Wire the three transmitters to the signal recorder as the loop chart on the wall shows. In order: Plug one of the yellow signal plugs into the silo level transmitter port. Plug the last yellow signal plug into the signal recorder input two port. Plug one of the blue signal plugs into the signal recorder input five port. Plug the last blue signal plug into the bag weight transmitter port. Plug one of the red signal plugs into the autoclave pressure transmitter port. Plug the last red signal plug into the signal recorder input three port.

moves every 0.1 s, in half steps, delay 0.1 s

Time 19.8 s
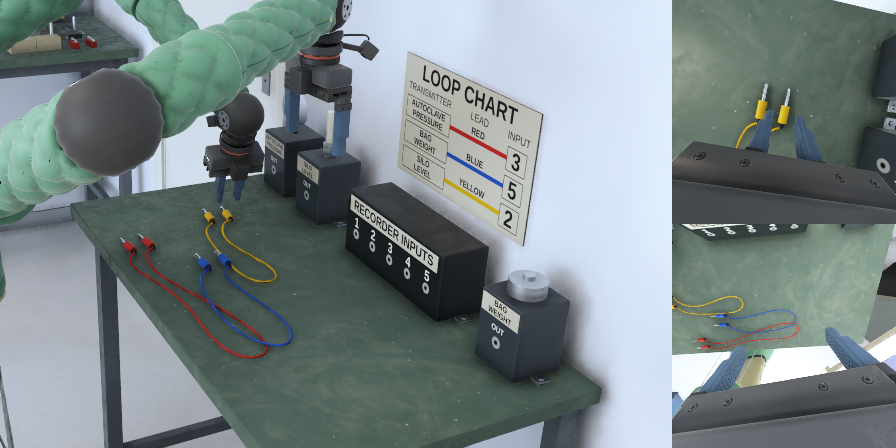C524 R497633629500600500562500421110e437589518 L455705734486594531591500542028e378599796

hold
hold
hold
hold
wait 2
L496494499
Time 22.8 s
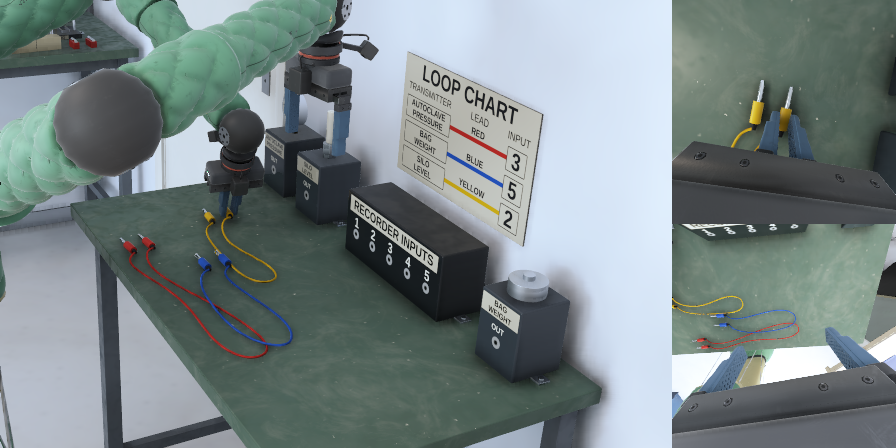C524 R497633629500600500562500421110e437589518 L455712734486594532592500539013e381604796

L504468499500532500500
L506474498500536500500
L510474497499536498500
L511474495499536498500e499492496
L511476495500538500500
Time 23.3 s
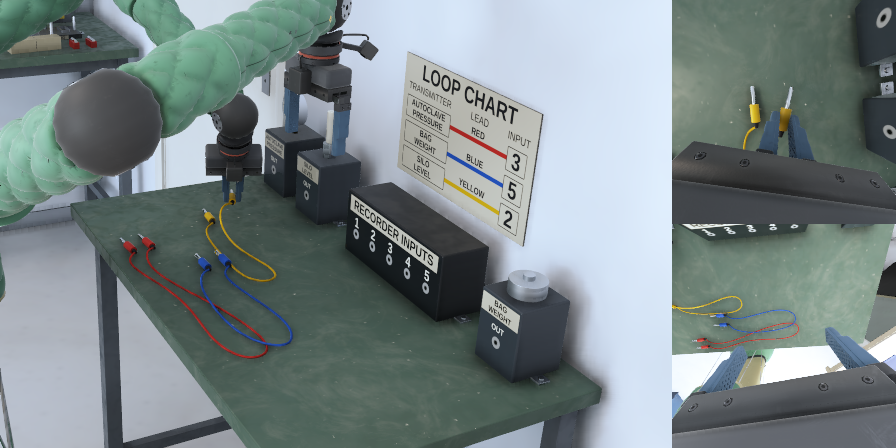C524 R497633629500600500562500421110e437589518 L458704734497594534600500509013e378600797

L512478492500538500500
L517482488500538500500
L519488488500536500500
L522492489500536500500
L524496491500536500500
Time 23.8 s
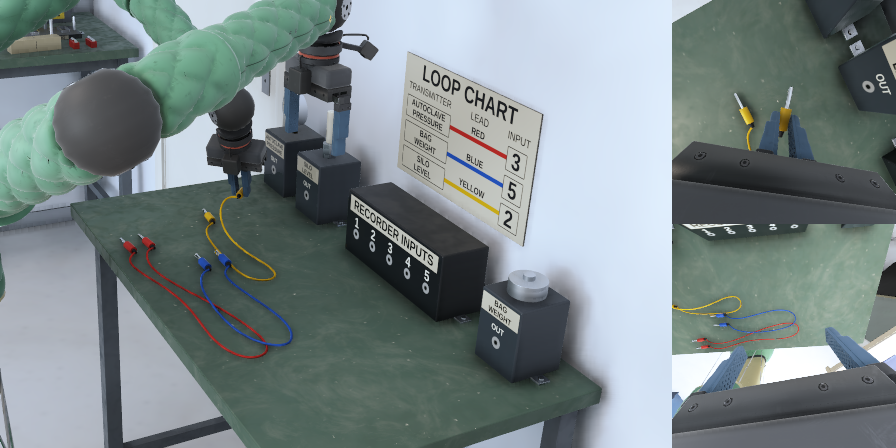C524 R497633629500600500562500421110e437589518 L463700731509594533596500474013e377598797

L525498494499538498500e510514499
L525500499499538498500
L523500501500536500500
L524504503500538500500
L524504503500536500500
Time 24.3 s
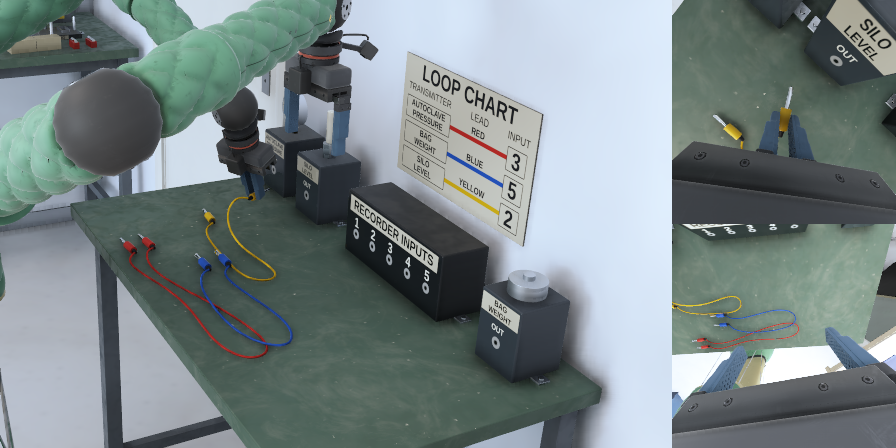C524 R497633629500600500562500421110e437589518 L471701730521594527579500438013e377602799

L524504503499536498500
L523502506499536498500
L521502508500538500500
L522504510500536500500e503526510
L522508512500524500500e507522504
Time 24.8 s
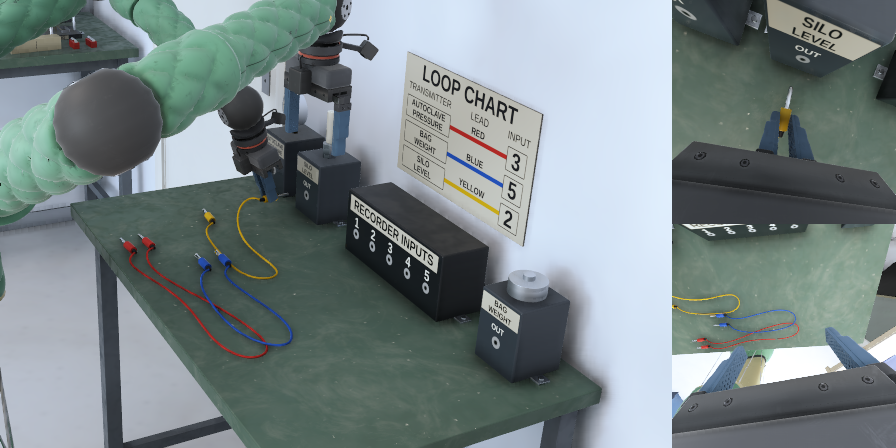C524 R497633629500600500562500421110e437589518 L478703732529594518553500415013e375607803

L522508512500510500500e512520498
L517504509499504498500
L510500505
hold
L498496501
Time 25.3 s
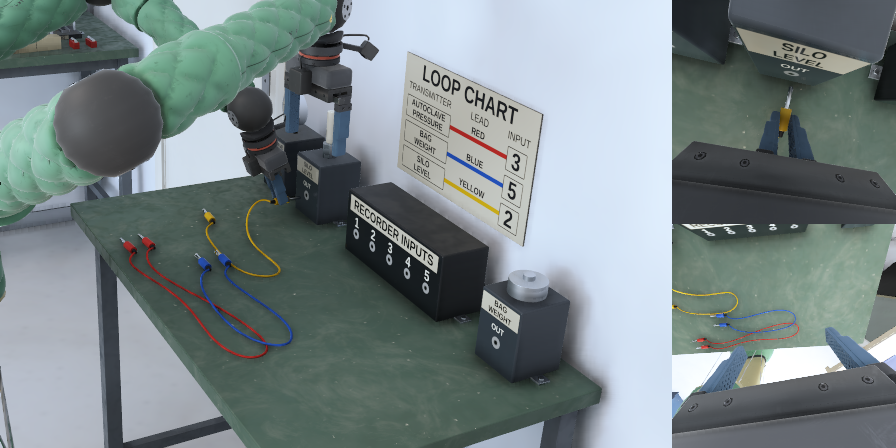C524 R497633629500600500562500421110e437589518 L483704734530594516548500412013e376609803

hold
hold
L507498510501498498500
L518498518503498497500
L520496519
L521496515501500498500
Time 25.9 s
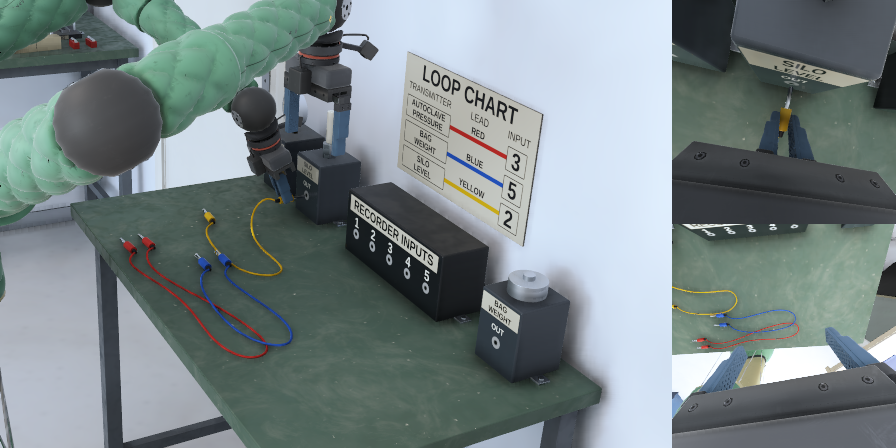C524 R497633629500600500562500421110e437589518 L485705736531593518549500413013e376609803

L524496516
L525496515
L529496519
L529496519
L524498516
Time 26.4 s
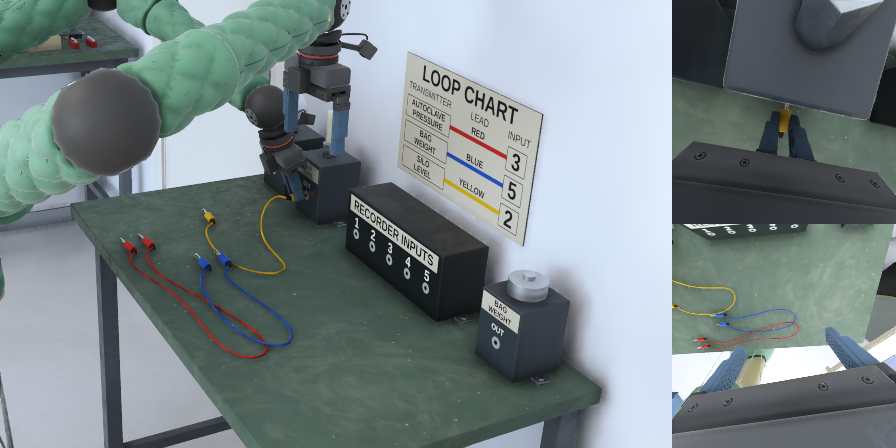C524 R497633629500600500562500421110e437589518 L491704740530594518549500413014e378611802

L514498511
hold
hold
L504498505
L496498501
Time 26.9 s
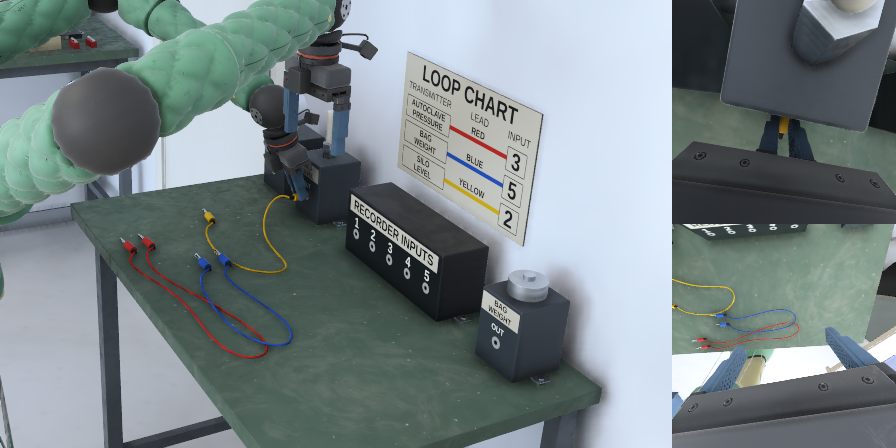C524 R497633629500600500562500421110e437589518 L493704741530594517549500413013e379612802

L494498500
hold
hold
L496498499500500500514
hold
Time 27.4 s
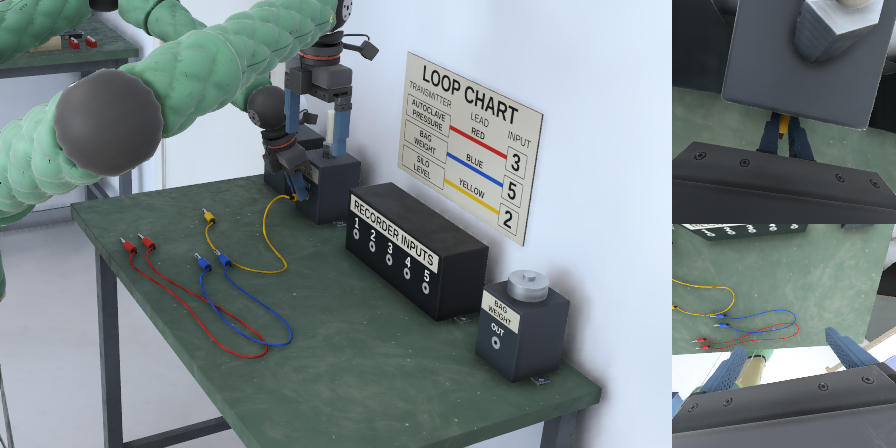C524 R498633629500600500562500421110e437589518 L493704741532593518549500413013e378612802

hold
hold
L496492499
L493478498e504492493
L489462497
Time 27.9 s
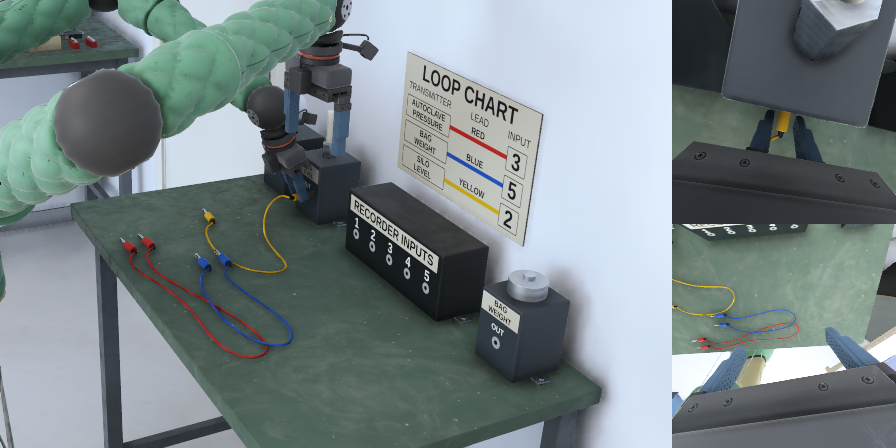C524 R497633629500600500562500421110e437589518 L492704740532593518549500413027e378612802

L477452494500494500500
L466454491500486500500
L464466490500476500500
L462482493500468500500
L462492493500466500500
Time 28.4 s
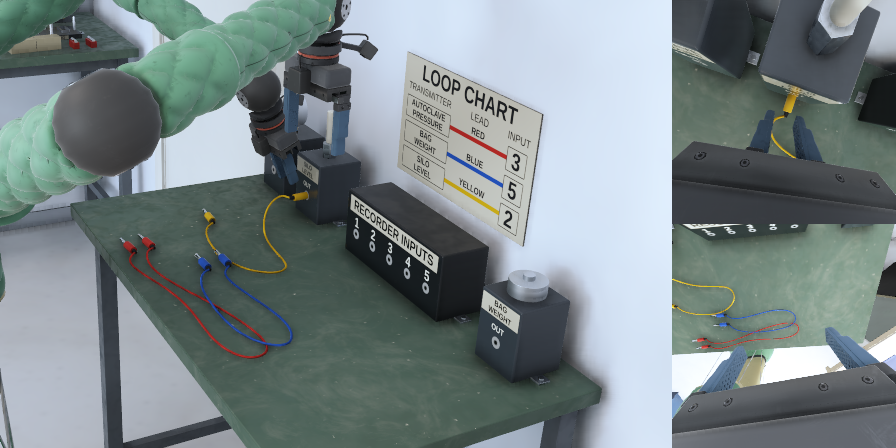C524 R497633629500600500562500421110e437589518 L484694738528593523563500422027e375602801

L463496494498464501500
L460500493498464501500e510488484
L460500493501464502500
L460496493501464502500
L460498491500464500500
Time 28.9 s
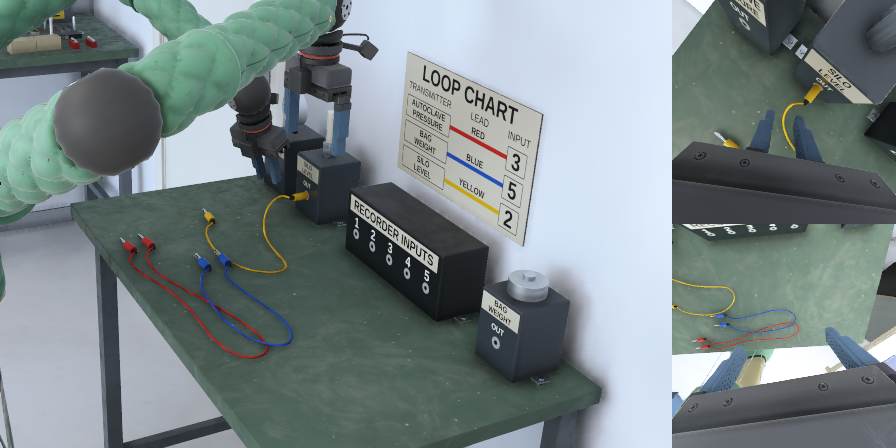C524 R497633629500600500562500421110e437589518 L474694736518593531586500449027e375597798

L460500491498464501500
L460500493498464501500
L460500491500464500500
L460500491500464500500
L460500491498464501500
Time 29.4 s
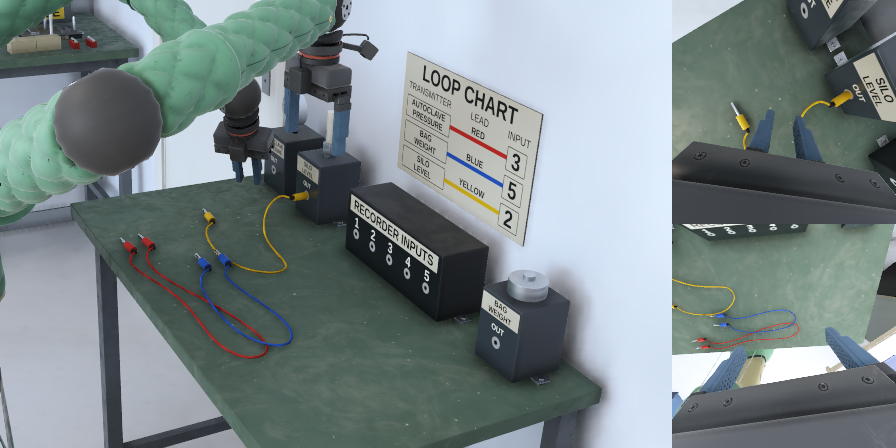C524 R497633629500600500562500421110e437589518 L465695734508594534597500477027e375595797

L460502493498464501500e507496489
L462504491500464500500e511496486
L461506489500464500500
L462508491500464500500
L465512494498464501500
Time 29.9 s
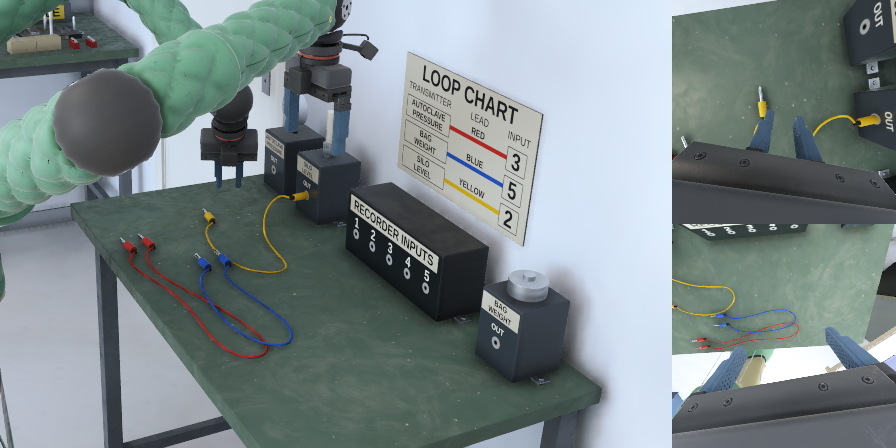C524 R497633629500600500562500421110e437589518 L454696731496594534599500512027e375593795

L467516493498464501500
L470520492500466500500
L477524494500476500500
L484526496500486500500
L491518498e513514496
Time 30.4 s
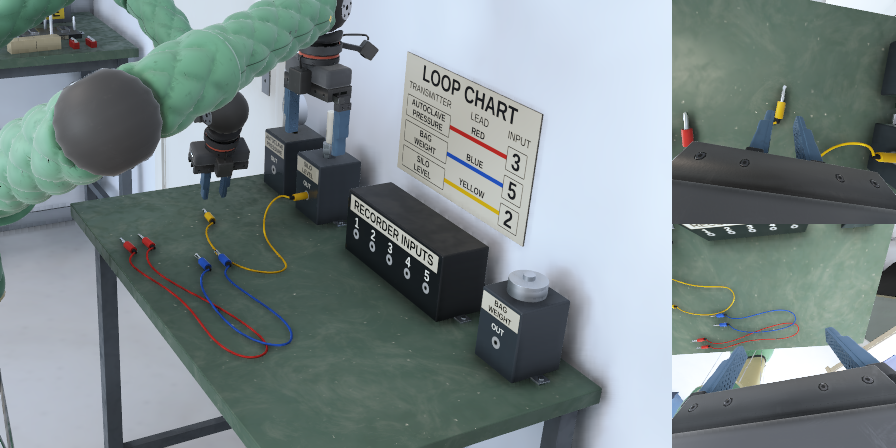C524 R497633629500600500562500421110e437589518 L447702730486594531592500540027e376595796

L496510499e511508495
hold
hold
hold
L497516503
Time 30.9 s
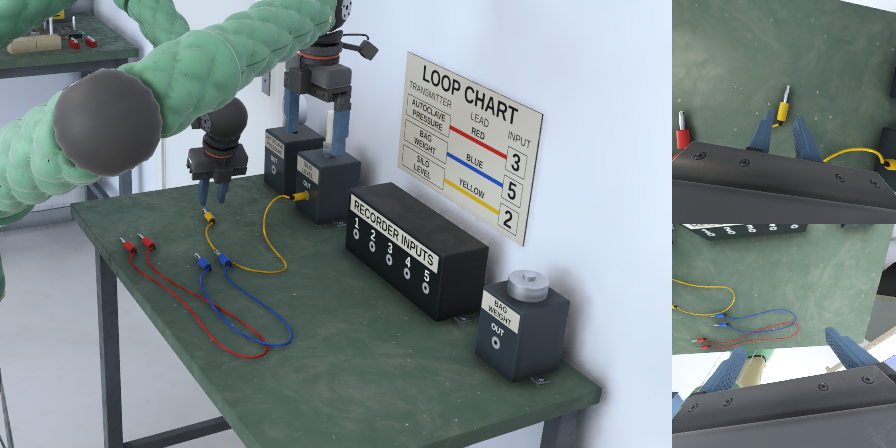C524 R497633629500600500562500421110e437589518 L447705729486594531591500541027e377596795

L493536506500498500500
L493540506
L497536503
L498524501
L498510499
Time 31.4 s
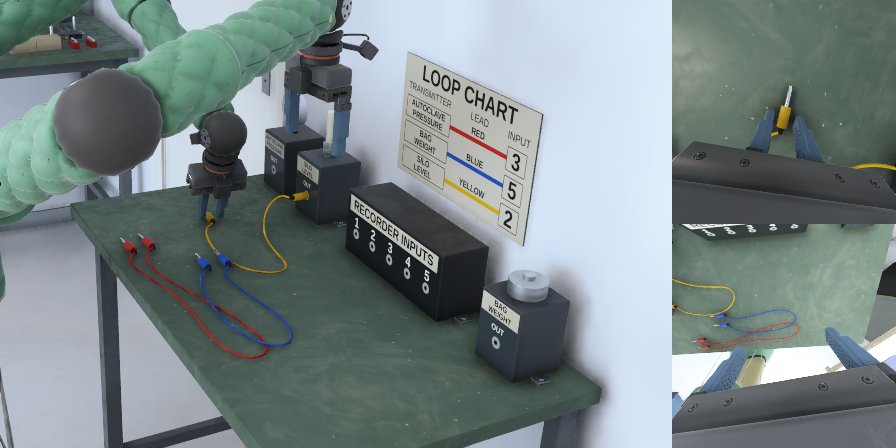C524 R497633629500600500562500421110e437589518 L446715730485594531591500542027e380602796

L496502499
L496500501
hold
hold
L498498499499500498472
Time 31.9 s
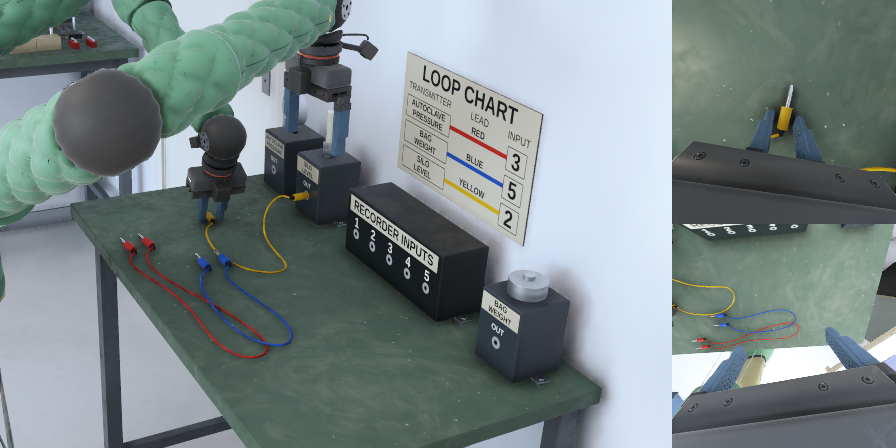C524 R497633629500600500562500421110e437589518 L446715730486594531591500542027e380603796

hold
L498496501
hold
hold
hold
L498494499
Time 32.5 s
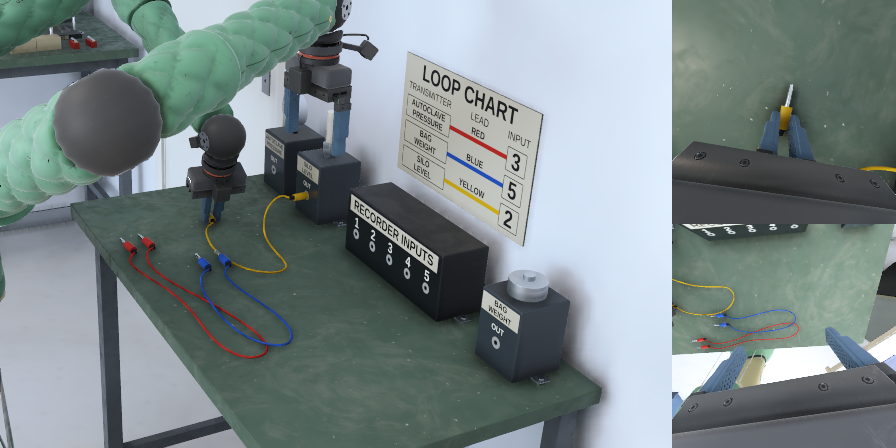C524 R497633629500600500562500421110e437589518 L446715730486594531591500542013e380602796

L503472495500504500500
L509450489500510500500e502478485
L518440478500522500500
L529440464500532500500
L541456454500536500500
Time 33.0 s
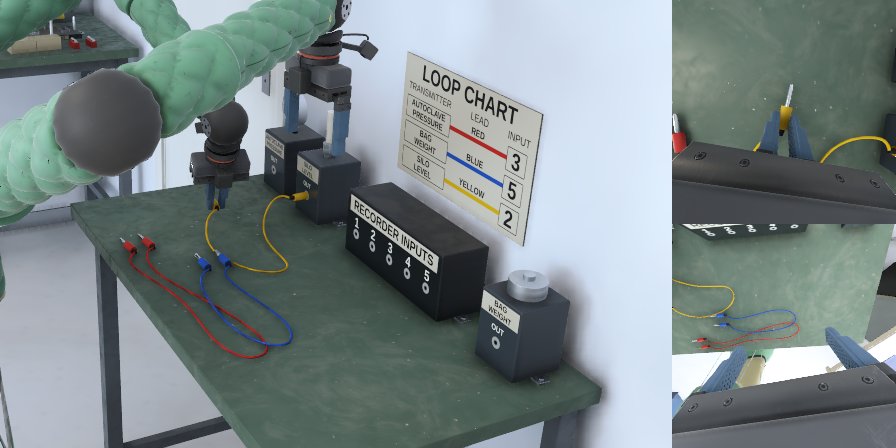C524 R497633629500600500562500421110e437589518 L450705726490594532595500530013e379597794

L549474448500536500500
L553488440500538500500e548512452
L551494441500538500500e548514450
L553496440499538498500e546518453
L551496441499538498500e544522453
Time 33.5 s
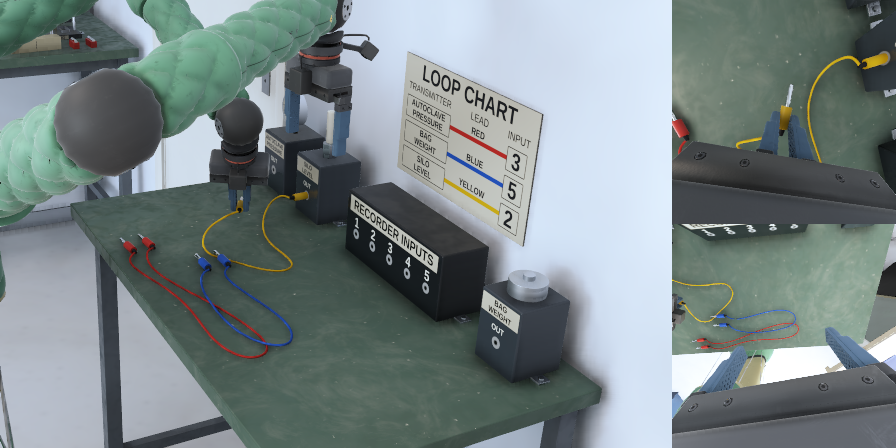C524 R498634629500600500562500421110e437589518 L464700711501594534600501495013e388597783

L551496441499538498500e542522454
L552496438499538498500
L552496438499536498500
L552496438500538500500
L551496439500538500500
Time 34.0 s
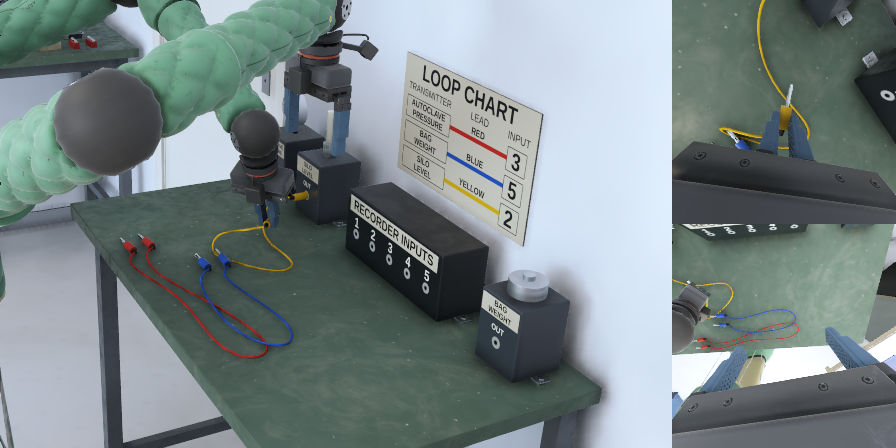C524 R497633629500600500562500421110e437588518 L480700694513594531592500460013e398601771

L551496439499536498500
L552496438499538498500
L553496440499538498500e534530452
L558500449499536498500e532534455
L565504460499538498500e532540459
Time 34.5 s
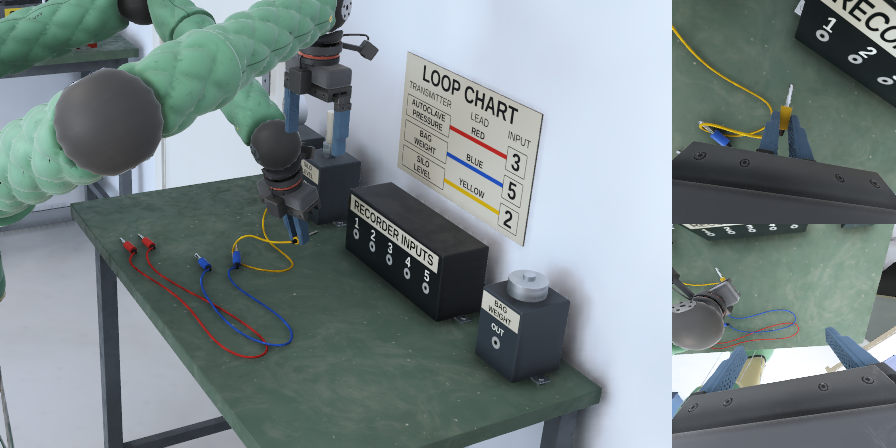C524 R497633629500600500562500421110e437588518 L495700677523594524572500430013e406607759

L570510481499538498500
L567512501500534500500
L555514510498522501500
L538510516499510498500
L521504513
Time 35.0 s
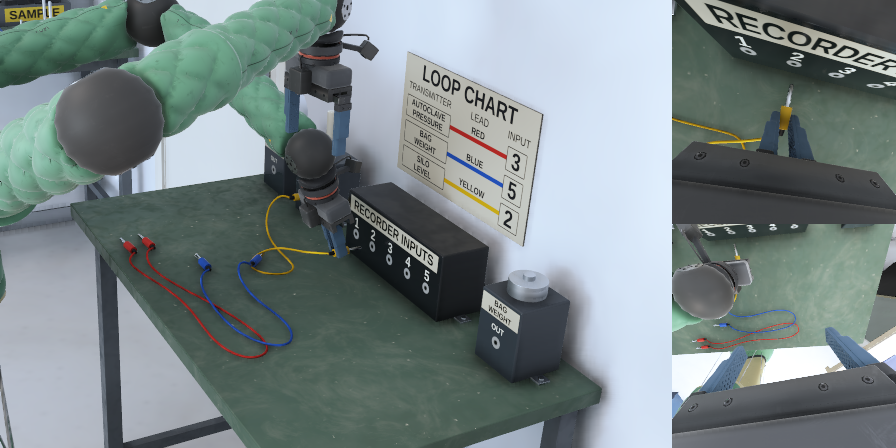C524 R497633629500600500562500421110e437588518 L513704675529594516549500413013e412616754

L509498508
hold
hold
hold
L503498510
L511498516
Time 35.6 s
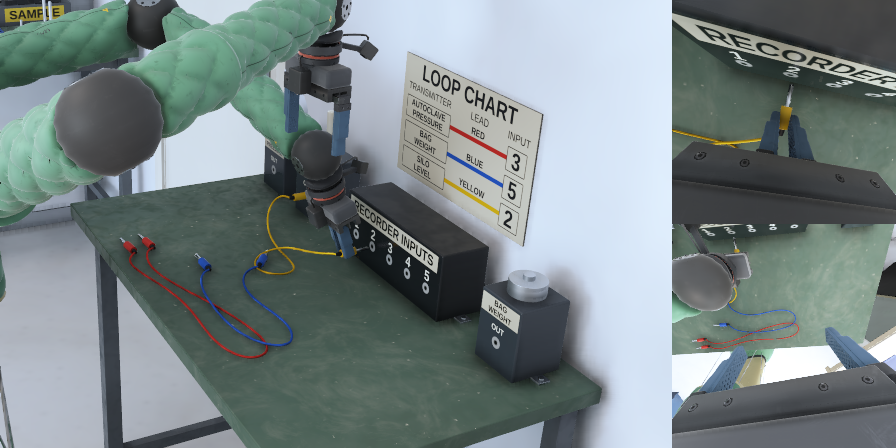C524 R497633629500600500562500421110e437588518 L515705676530594516549500413013e412617754

L515498516
L519496515
L524496516
L525496515
L528496517
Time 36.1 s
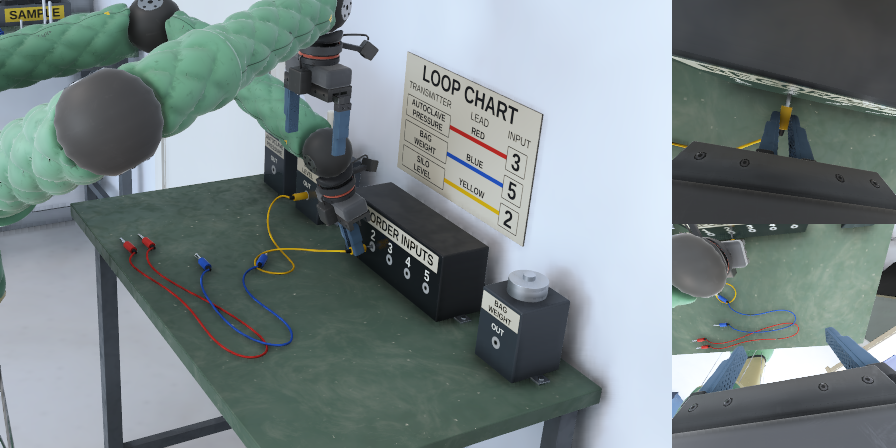C524 R497633629500600500562500421110e437588518 L520705680529594516549500413013e413620754

L528496517
L521496513
L516498510
L514498511
hold
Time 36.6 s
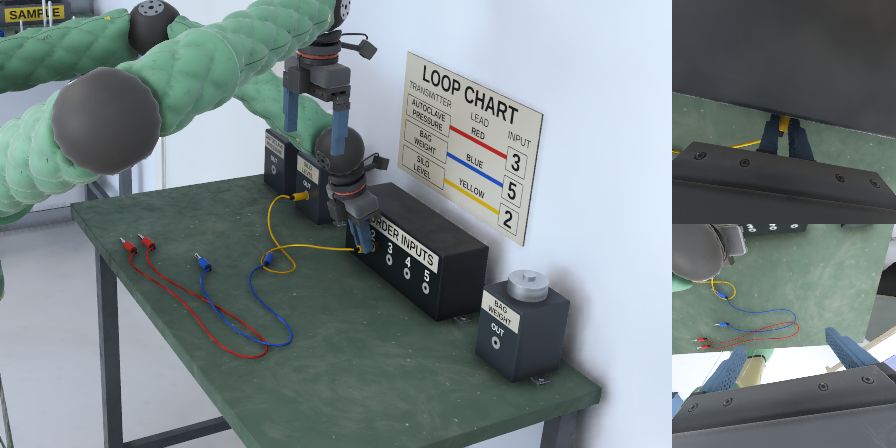C524 R497633629500600500562500421110e437588518 L524705682527595516549501413013e414622753

hold
hold
L503500503
L496500499
L494500500
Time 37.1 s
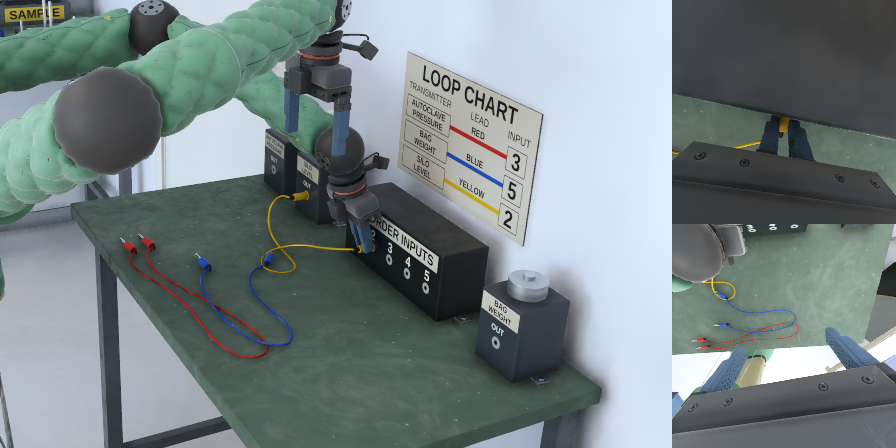C524 R498634629500600500562500421110e437588519 L524704683529594516549500413013e414622753

hold
hold
R494496500500500500460 L496500499500500500515
R496496501500500500460
R496496501500500500460
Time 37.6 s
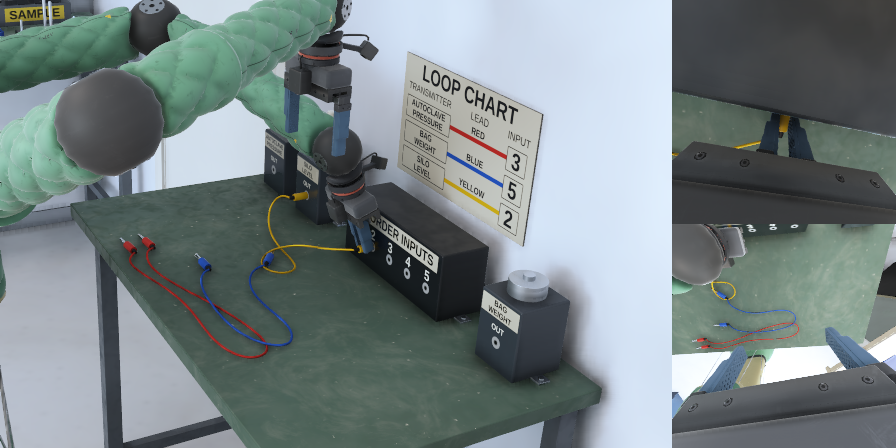C524 R497633629500600500562500421098e437588518 L524705683530594516549500413028e413621754

R496496499500500500460 L496496499
R496496499499500498460
R496496499499500498462
R496496501
hold
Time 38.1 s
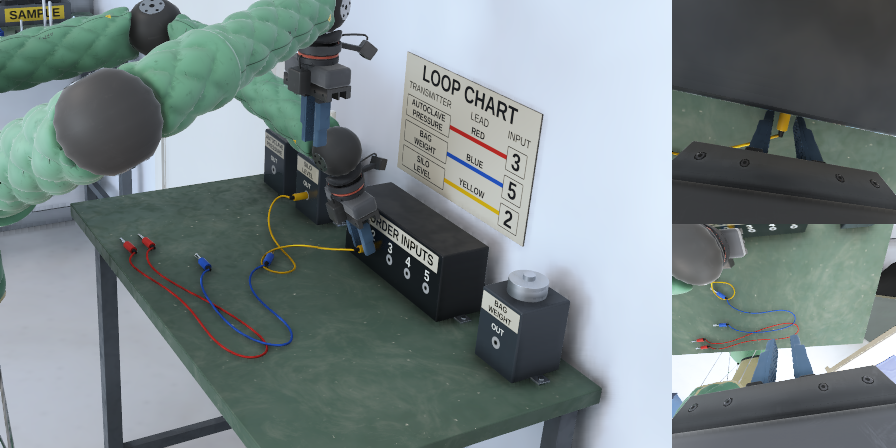C524 R497633629500600500562500421020e437588518 L524705682530594516549500413028e413621754

L496488499
L491470498
L478450504
L459438517500498500500
L446444529500490500500
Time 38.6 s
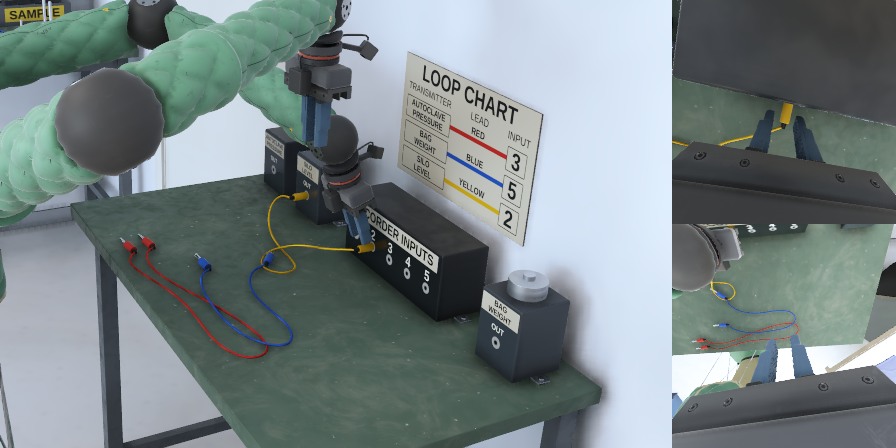C524 R497633629500600500562500421020e437588518 L520696684530594517549500413028e410615757

L441464539500476500500
L438484544500466500500e480474523
L440490543500462500500
L438488544500460500500
L440488543500462500500
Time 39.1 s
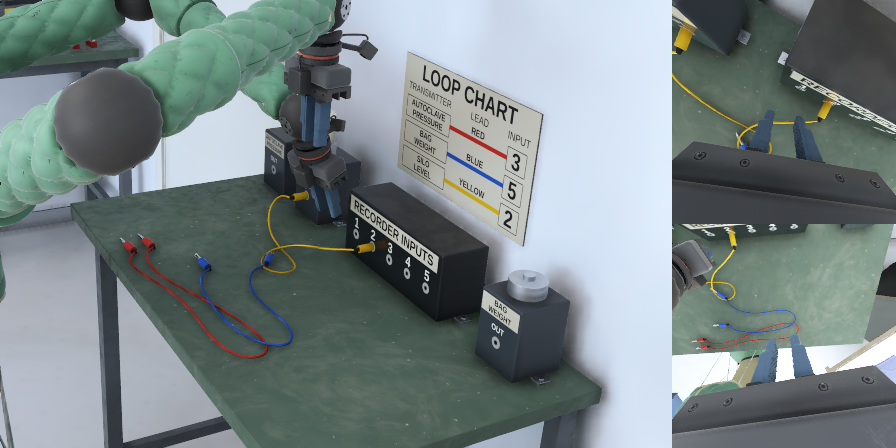C524 R497633629500600500562500421020e437588518 L505691694525594524571499429028e403606765

L438488544501462502500
L437488542501462502500
R493508511502496499500 L437488542500464500500
R488530529503490497500 L437488542500464500500e479482521
R483552549507484494500 L438488544500462500500
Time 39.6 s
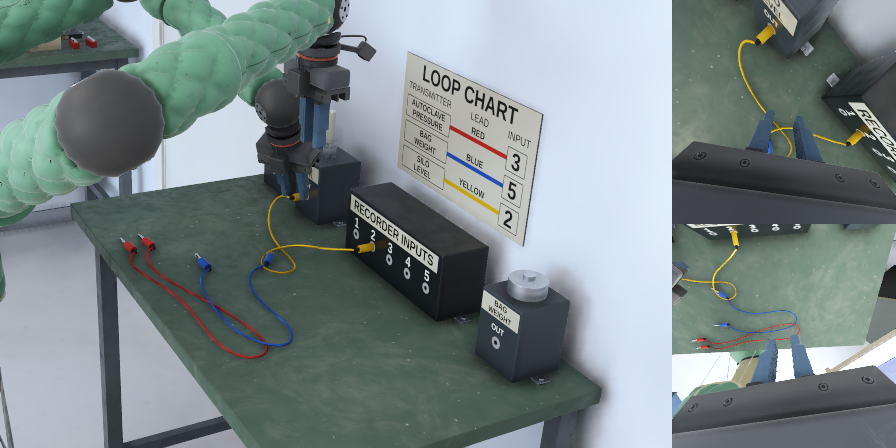C524 R497635631501600501564500423020e437589518 L488688706515594531591499459028e395599774

R479564561508478491500 L440490543500462500500
R476572568508476491500 L438490544501462502500
R475572570510476491500 L437486542501462502500
R475572570510476493500 L437486540500462500500e472486525
R475572570510476493500 L437488540500462500500e472488525
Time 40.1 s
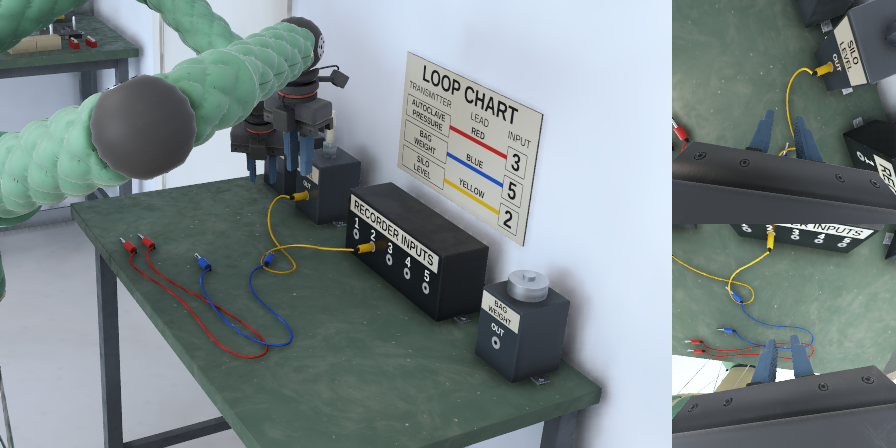C524 R491655648507599508578500438020e446591523 L472686717503594534600499494028e386593782

R473574571510476493500 L435488540500462500500e471490528
R475572570510476493500 L435488542498462501500e469492528
R476574572513476494500 L437488542498462501500
R475572570513476494500 L439488539501464502500
R475572568513476494500 L439488539501462502500
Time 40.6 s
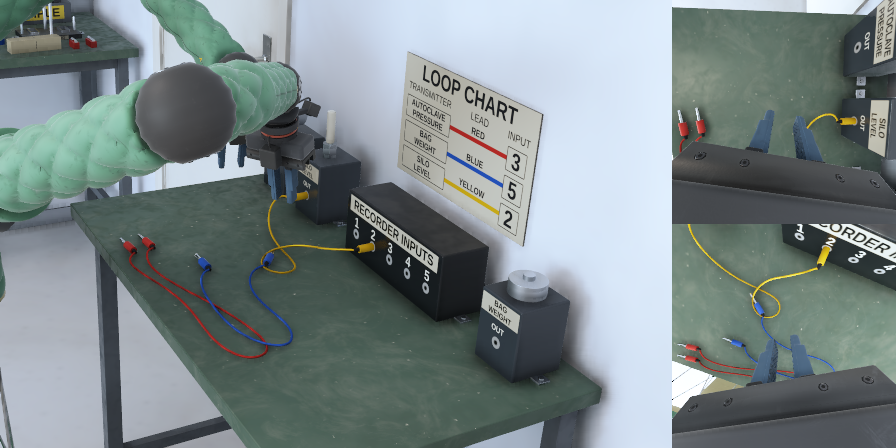C524 R485676668510598520590500457020e456591535 L455683729491594532595499530028e374587791

R475574568513476496500 L439488539500462500500
R475578564511476497500 L442490536500466500500e466492525
R481580554511476497500 L454490528500474500500
R486570536510482497500 L471492515500484500500
R493552519506490498500 L487496504501492502500
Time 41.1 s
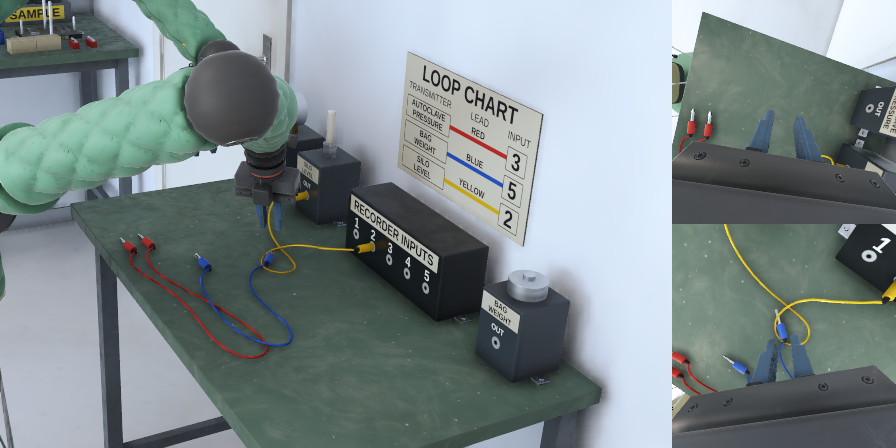C524 R479698684507595531598500478020e468591551 L441681738481594528582499557028e362583799

R496530507504496499500
R496514501
R496504501
R498500501
R498498501
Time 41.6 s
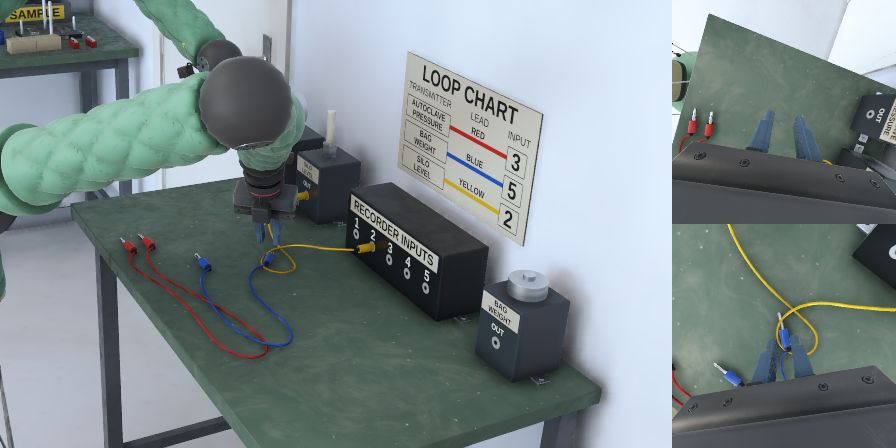C524 R479705686507594534598500481020e472593556 L440681738480594528581500558028e362583800

L498498501
hold
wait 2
R496494499
hold
hold
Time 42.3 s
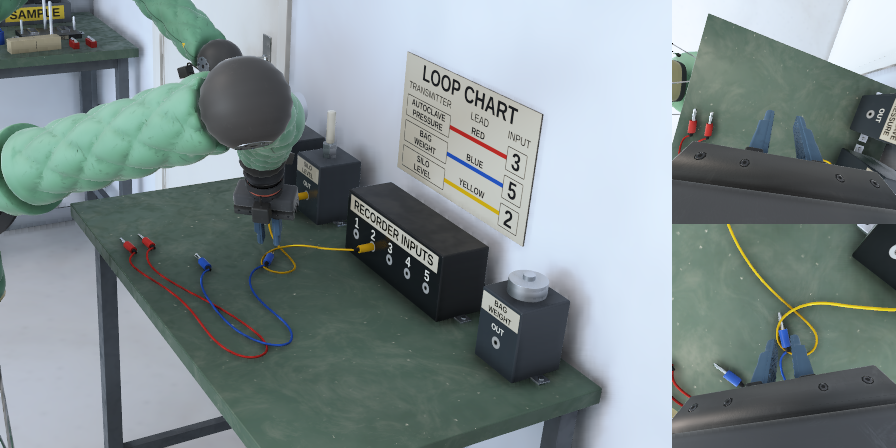C524 R479705686507594534598500481020e472593556 L440681738480594528581500558028e362583800

hold
R496514501500498500500
R495532504
R495538504
R496534501
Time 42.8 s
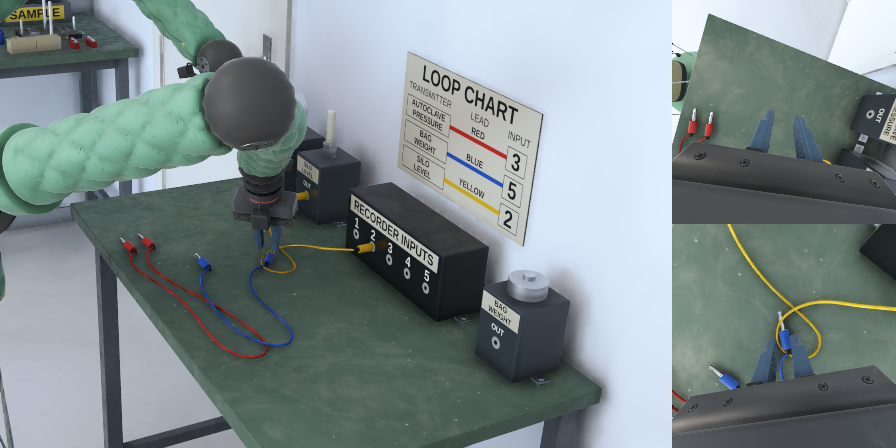C524 R478711686506594534598500482020e474595559 L440681738480594528581500558028e362583800

R498522501
R498510501
hold
R496498499
hold
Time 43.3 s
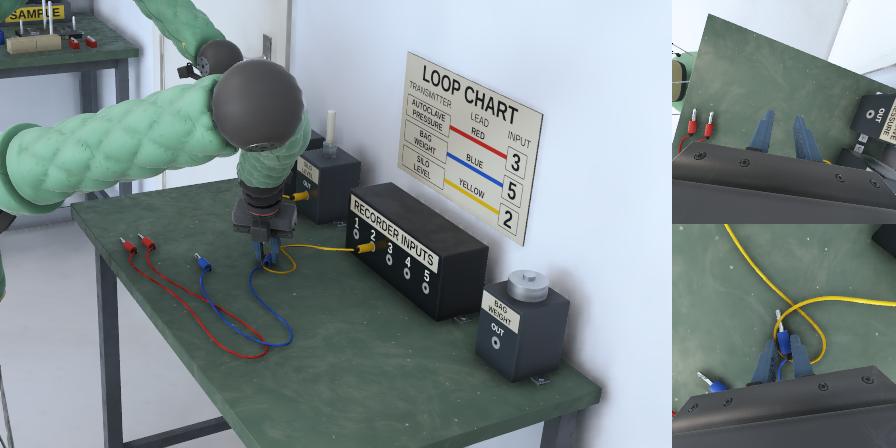C524 R478714686506594534598500482020e476596560 L440681738480594528581500558028e362583800

hold
R498500501
R498502501
hold
hold
hold
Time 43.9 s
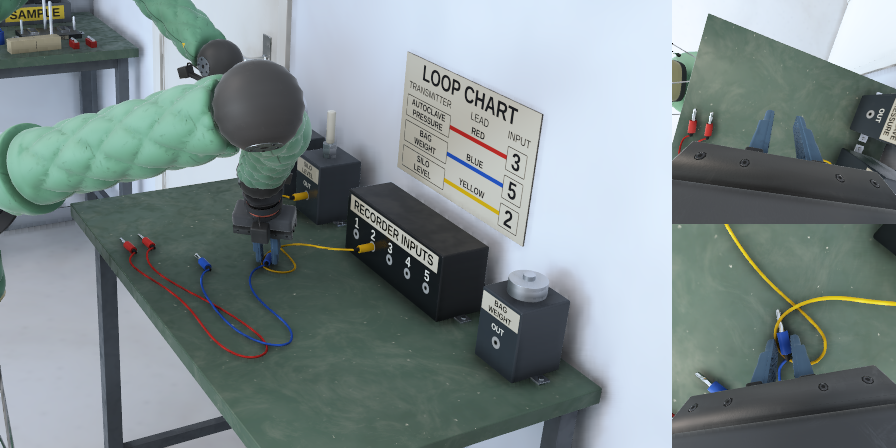C524 R478715686506594534598500482020e476596561 L440681738480594528581500558028e362583800

hold
R498498501500500500480
hold
hold
hold
hold
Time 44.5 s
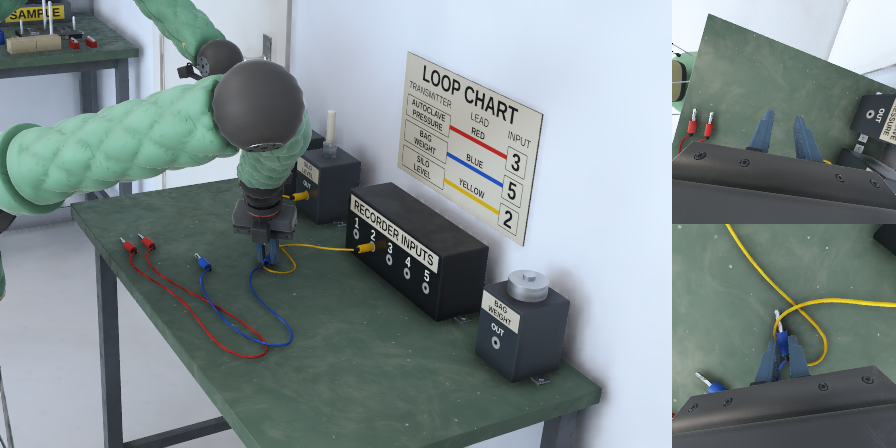C524 R478715686506594534598500482013e476596561 L440681738480594528581500558028e362583800

hold
R497490497
R496478493
R492470481
R490470466
R497472449500504500500
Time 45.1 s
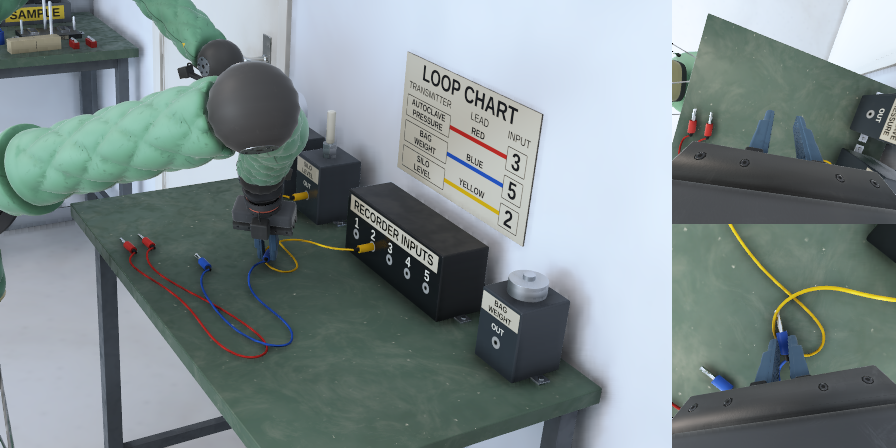C524 R478712684506594534598500482013e474596556 L441681738480594528581500558028e362583800

R512474436500514500500
R531478430498522501500e469548417
R551482433498528501500e470550430
R567484432498534501500
R573484430498536499500
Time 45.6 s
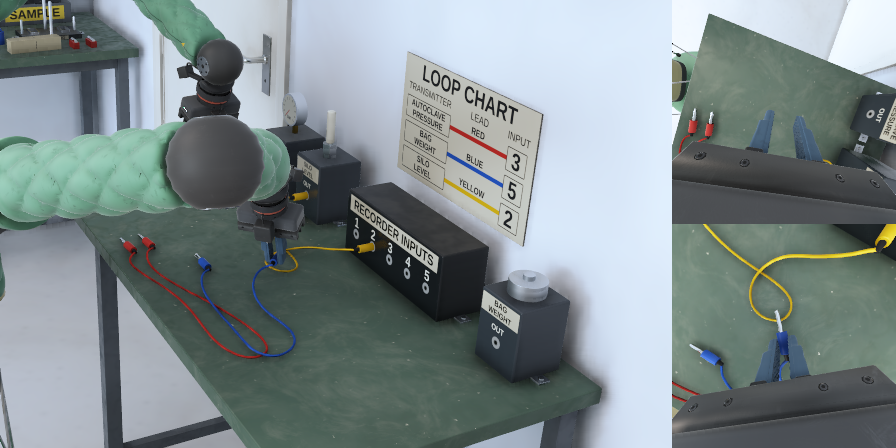C524 R484706668511594533595501468013e464607533 L440681738480594528581500558028e361583800

R573484430499536498500
R575484429499536498500
R574484428498536499500
R574484428498536499500e479506477
R580484432499538498500
